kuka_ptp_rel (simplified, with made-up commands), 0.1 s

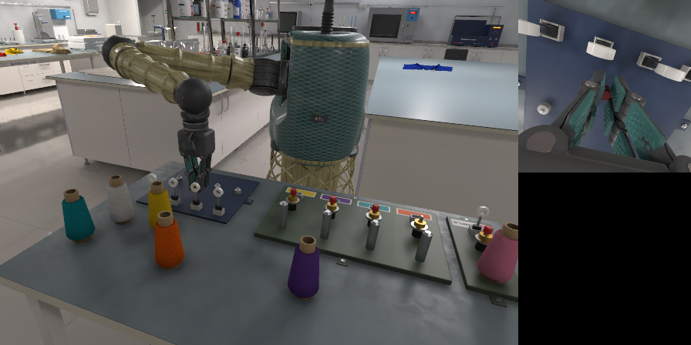R joints 115 65 65 121 97 83 65, 621 -323 57, 0 0 -100, -21 -98 0, 11. Torso joints 527. Camera 1363 -63 455, -90 -12 -43, -14 99 3

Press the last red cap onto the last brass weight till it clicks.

PTP_REL {A1 0.50, A2 -1.12, A3 1.93, A4 -0.30, A5 1.68, A6 1.61, A7 0.95}
GRIP(0.4)
SET_torso({t1 -1.2})
